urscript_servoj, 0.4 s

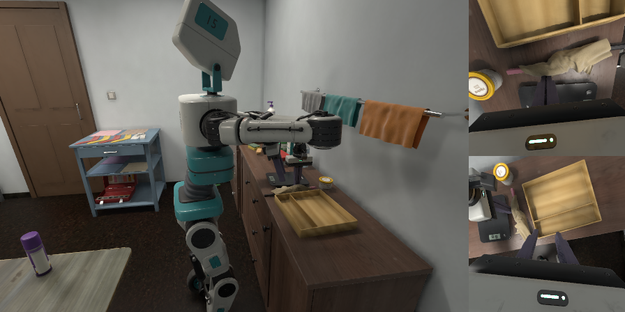R joints 95 42 -96 144 -109 89 -48, 337 -135 172, 33 1 -94, -46 -87 -17, 46. L joints 75 8 -93 68 -102 80 -35, 504 11 24, 0 0 -100, -99 13 0, 2. Torso joints 396. Base. Camera -86 -929 588, 24 91 -35, 97 -26 -2
servoj([1.6663, 0.7336, -1.6833, 2.5125, -1.9010, 1.5496, -0.8360]) # right
rq_move(164) # right
servoj([1.3114, 0.1336, -1.6283, 1.1908, -1.7771, 1.3916, -0.6164]) # left
rq_move(251) # left
set_torso([0.396])
set_base([0.000, 0.000, 0.0000])

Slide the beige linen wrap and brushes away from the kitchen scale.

servoj([1.3305, 0.1297, -1.6230, 1.2012, -1.7686, 1.4151, -0.6051]) # left
rq_move(253) # left
set_base([0.000, 0.000, -0.0003])
